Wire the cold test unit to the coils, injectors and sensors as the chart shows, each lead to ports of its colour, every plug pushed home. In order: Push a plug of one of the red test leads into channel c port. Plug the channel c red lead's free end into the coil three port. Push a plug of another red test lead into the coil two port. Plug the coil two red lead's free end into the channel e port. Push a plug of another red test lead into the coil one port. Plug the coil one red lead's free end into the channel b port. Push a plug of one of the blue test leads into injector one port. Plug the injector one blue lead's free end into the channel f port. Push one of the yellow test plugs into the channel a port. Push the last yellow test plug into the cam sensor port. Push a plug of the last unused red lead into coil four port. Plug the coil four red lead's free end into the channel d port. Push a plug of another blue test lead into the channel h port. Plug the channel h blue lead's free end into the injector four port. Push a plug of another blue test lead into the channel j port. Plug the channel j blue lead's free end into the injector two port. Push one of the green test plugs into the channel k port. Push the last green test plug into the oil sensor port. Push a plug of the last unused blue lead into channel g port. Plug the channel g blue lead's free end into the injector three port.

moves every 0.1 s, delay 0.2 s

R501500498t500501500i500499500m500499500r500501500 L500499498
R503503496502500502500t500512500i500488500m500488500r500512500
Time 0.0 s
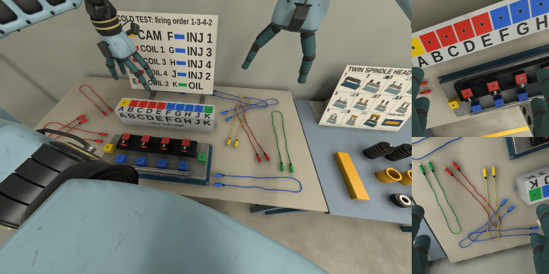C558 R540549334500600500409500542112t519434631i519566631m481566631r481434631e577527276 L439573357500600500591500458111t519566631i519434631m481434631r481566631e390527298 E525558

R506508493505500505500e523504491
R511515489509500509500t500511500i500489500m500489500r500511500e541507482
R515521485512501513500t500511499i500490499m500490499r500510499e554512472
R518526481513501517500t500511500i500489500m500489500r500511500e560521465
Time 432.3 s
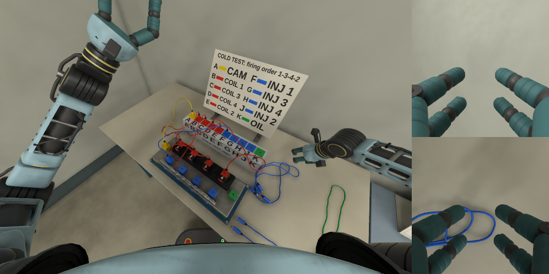C552 R606637327509594532599496485030t519477631i519523631m481523631r481477631e625555243 L469510348566440546559579517030t519523631i519476631m481476631r481523631e390585275 E498552

R514522494502508503500
R507513496
hold
hold
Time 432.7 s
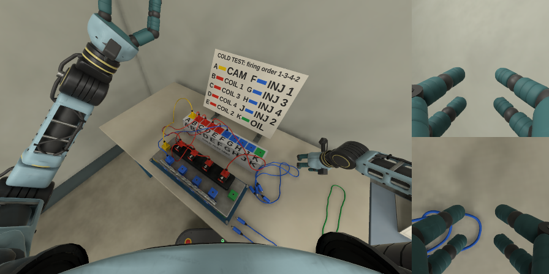C552 R613645325509594533596501473030t519477631i519523631m481523631r481477631e625555243 L469510348566440546559579517030t519523631i519476631m481476631r481523631e390585275 E498552

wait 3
R498499500
R497499500
hold
hold
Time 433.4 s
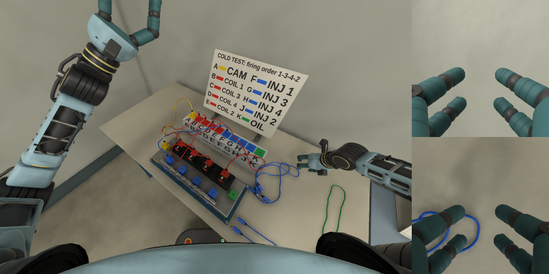C552 R613646325509594533596501473030t519477631i519523631m481523631r481477631e625555243 L469510348566440546559579517030t519523631i519476631m481476631r481523631e390585275 E498552

hold
R499505499t500501500i500498500m500497500r500503500
R498511499t500504500i500496500m500495500r500505500
R498515499500500499500i500496500m500495500r500505500
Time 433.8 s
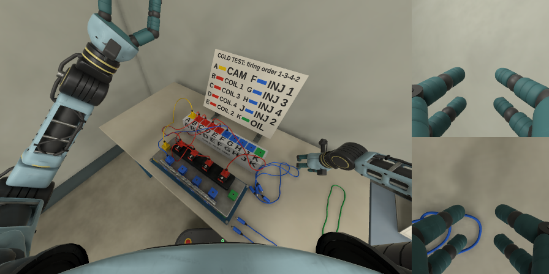C552 R612646326509594533596501473029t519477631i519522631m481522631r481478631e625555244 L469510348566440546559579517030t519523631i519476631m481476631r481523631e390585275 E498552

R498517499t500504500i500496500m500495500r500505500
R499516500t500504500i500496500
R499515499t500503499i500494498m500494498r500506498
R499510499t500512495i500480492m500480491r500520491
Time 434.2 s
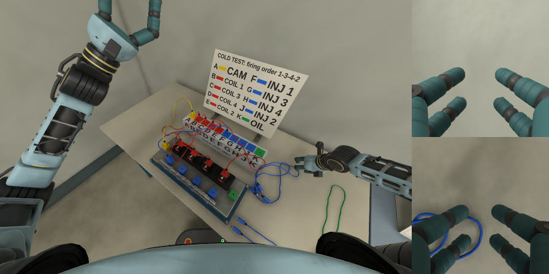C552 R612652326509594533596500473020t519482631i519518631m481517631r481483631e625556247 L469510348566440546559579517030t519523631i519476631m481476631r481523631e390585275 E498552

Rt500503499i500494498m500493498r500507498
Rt500510497i500486494m500485494r500515494
Rt500495503i500510504m500510504r500491504
hold
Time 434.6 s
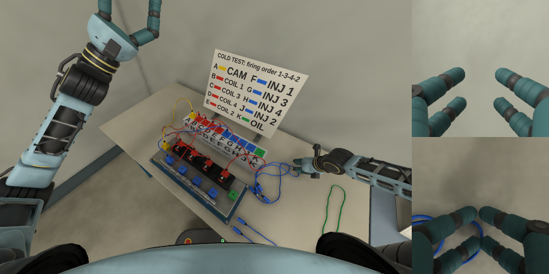C552 R612654326509594533596500473001t519489628i519506627m481506628r481493628e624556249 L469510348566440546559579517030t519523631i519476631m481476631r481523631e390585275 E498552

Rr500491503
R500501499t500502501i500500502m500498501r500502501
R500503499i500497501m500496500r500504500
R500504499t500504500r500504500
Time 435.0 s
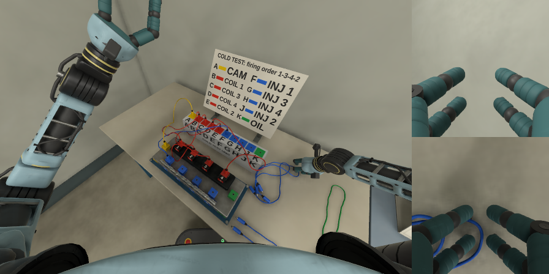C552 R612654326509594533596500473013t519485631i519515630m481514631r481486631e624556249 L469510348566440546559579517030t519523631i519476631m481476631r481523631e390585275 E498552

Rt500505500i500496500m500496500r500504500
Ri500495500m500496500r500504500
Rt500504500
Rt500505500i500495500m500496500r500504500
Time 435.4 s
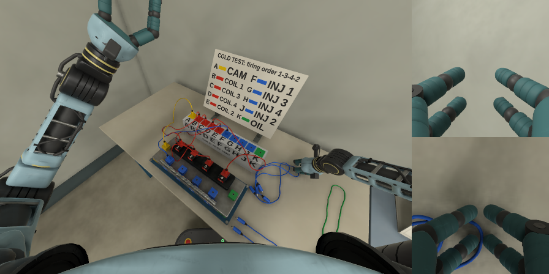C552 R612655326509594533596500473001t519492631i519509631m481508631r481492631e624556250 L469510348566440546559579517030t519523631i519476631m481476631r481523631e390585275 E498552

Rt500501500i500499500m500499500r500501500
Rt500508496i500487494m500488494r500512494
Rt500518490i500472483m500473484r500527484
Rt500526482i500462469m500462470r500538470
Rt500527481i500461467m500461468r500538468
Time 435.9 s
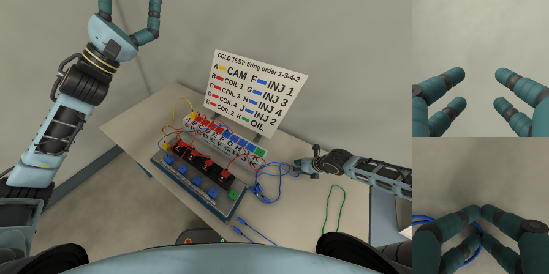C552 R612655326509594533596500473000t519495630i519506631m481506630r481494630e624556250 L469510348566440546559579517030t519523631i519476631m481476631r481523631e390585275 E498552

hold
Ri500461467
hold
R502500499
R505500499501501500500
R511500498501502500500
R516500498502504499500
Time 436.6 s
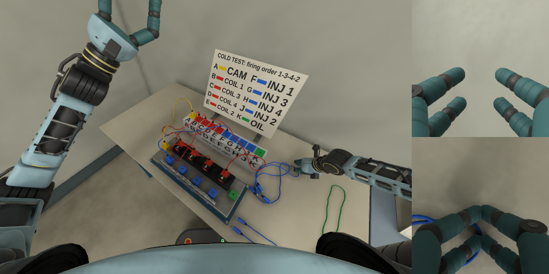C552 R613655326509594533596500473000t519496629i519505630m481505630r481496630e624556249 L469510348566440546559579517030t519523631i519476631m481476631r481523631e390585275 E498552

R522499498502506499500
R528499498503507499500
R534499497503508499500
R537499496503509499500
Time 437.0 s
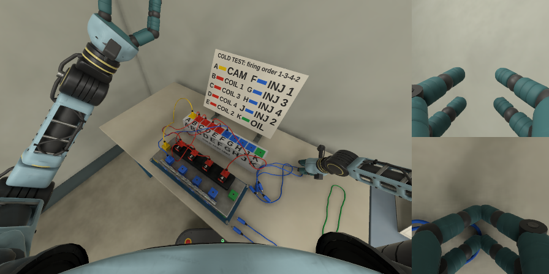C552 R619655325512593534594500467000t519496629i519505630m481505630r481496630e625556248 L469510348566440546559579517030t519523631i519476631m481476631r481523631e390585275 E498552

R540499496503510498500
R541499496503510498500
R541499497503510498500
R541499497503510498500
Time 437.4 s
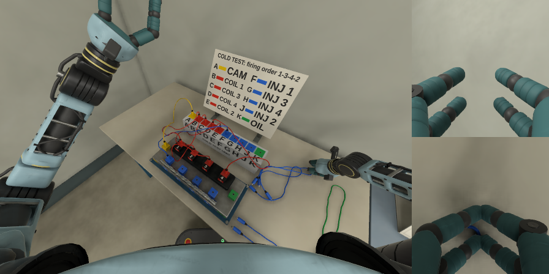C552 R632655324517592536590500457000t519496629i519505630m481505630r481496630e625556246 L469510348566440546559579517030t519523631i519476631m481476631r481523631e390585275 E498552

R541499497503510498500
R541499496503510497500
R541499496503510497500
R541499496503510497500
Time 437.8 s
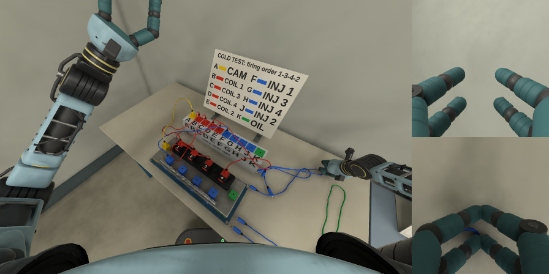C552 R646655323523590536585500447000t519496629i519505630m481505630r481496630e625556245 L469510348566440546559579517030t519523631i519476631m481476631r481523631e390585275 E498552

R540499497503510497500
R541499496503510497500
R540499496503510498500
R540499496503510498500
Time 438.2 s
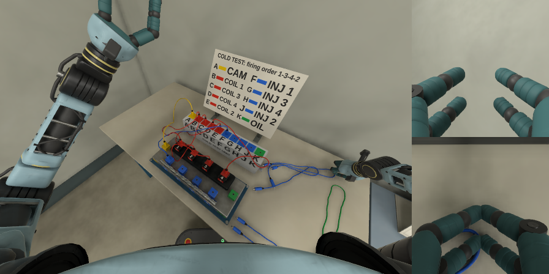C552 R660655322529589536578500437000t519496629i519505630m481505630r481496630e625556247 L469510348566440546559579517030t519523631i519476631m481476631r481523631e390585275 E498552

R540499497503510497500
R539498497502510497500
R537498497502510497500
R534499497502509497500
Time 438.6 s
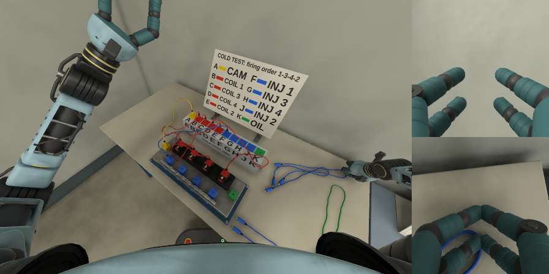C552 R674655321535587535570500429000t519496629i519505630m481505630r481496630e624558251 L469510348566440546559579517030t519523631i519476631m481476631r481523631e390585275 E498552

R529499497502508497500
R523499498502506497500
R517499498501504498500
R512499499501503499500
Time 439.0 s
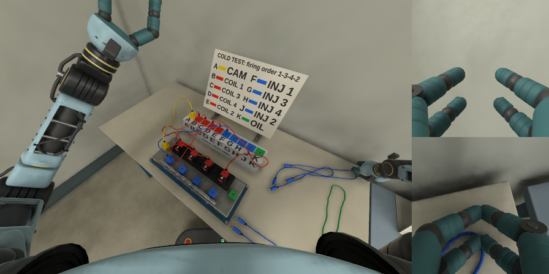C552 R684655320540585533563500422000t519496629i519505630m481505630r481496630e623560256 L469510348566440546559579517030t519523631i519476631m481476631r481523631e390585275 E498552

R506499499
hold
hold
hold
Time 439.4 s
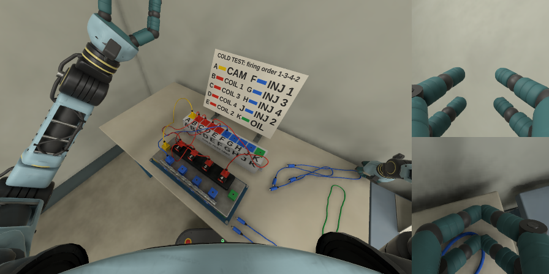C552 R687655320542585533561500421000t519496629i519505630m481505630r481496630e622561258 L469510348566440546559579517030t519523631i519476631m481476631r481523631e390585275 E498552

R500490499m500463469r500537469
R498481499t500516489i500472479m500473480r500527480
R492471500t500497499i500496495m500497496r500503496
R484465500t500483501i500515500m500516501r500484501
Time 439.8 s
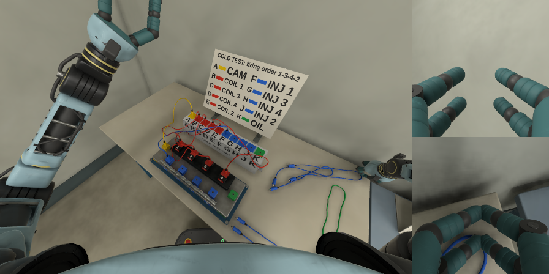C552 R687651320542585532561500421000t519495629i519505630m481505630r481495630e623560256 L468510348566440546559579517030t519523631i519476631m481476631r481523631e390585275 E498552

R479462501t500482502i500518502m500518502r500482502
R479462501t500486502r500484502
R485472501i500509501
Rm500503500
